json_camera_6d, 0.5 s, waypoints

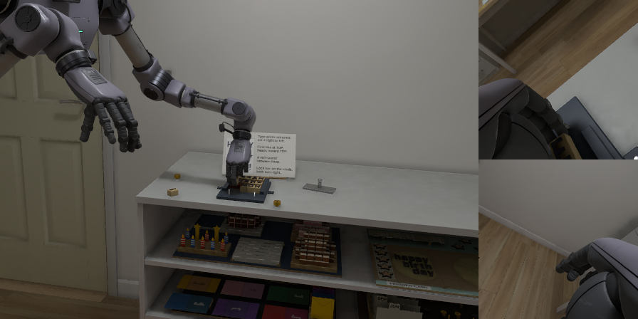R -249 -37 922, -3 97 26, 90 14 -40, 96, tips 15 -12 123, 26 105 124, 5 106 125, -16 106 122, -40 102 103. L -18 67 1680, 1 89 46, 23 -45 86, 28, tips 15 -24 124, 22 -67 125, 5 -67 125, -12 -41 57, -27 -38 52. Base. Camera 558, 4 -96 -26
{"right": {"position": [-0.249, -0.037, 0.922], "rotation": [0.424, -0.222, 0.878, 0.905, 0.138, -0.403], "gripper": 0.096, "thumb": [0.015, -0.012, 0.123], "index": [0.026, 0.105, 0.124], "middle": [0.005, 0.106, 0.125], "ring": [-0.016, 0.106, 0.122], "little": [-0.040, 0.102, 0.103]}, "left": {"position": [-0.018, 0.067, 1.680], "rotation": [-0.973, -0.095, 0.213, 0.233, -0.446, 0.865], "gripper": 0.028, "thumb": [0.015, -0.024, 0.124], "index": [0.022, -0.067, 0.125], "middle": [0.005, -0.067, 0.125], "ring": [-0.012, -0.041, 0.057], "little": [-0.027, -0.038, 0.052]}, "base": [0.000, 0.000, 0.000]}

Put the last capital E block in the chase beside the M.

{"right": {"position": [-0.249, -0.037, 0.922], "rotation": [0.424, -0.222, 0.878, 0.905, 0.139, -0.402], "gripper": 0.096, "thumb": [0.015, -0.012, 0.123], "index": [0.026, 0.105, 0.124], "middle": [0.005, 0.106, 0.125], "ring": [-0.016, 0.106, 0.122], "little": [-0.040, 0.102, 0.103]}, "left": {"position": [-0.011, 0.075, 1.682], "rotation": [-0.980, -0.084, 0.181, 0.200, -0.449, 0.871], "gripper": 0.013, "thumb": [0.016, -0.033, 0.123], "index": [0.022, -0.062, 0.124], "middle": [0.005, -0.063, 0.124], "ring": [-0.012, -0.043, 0.055], "little": [-0.028, -0.040, 0.051]}, "base": [0.000, 0.000, 0.000]}
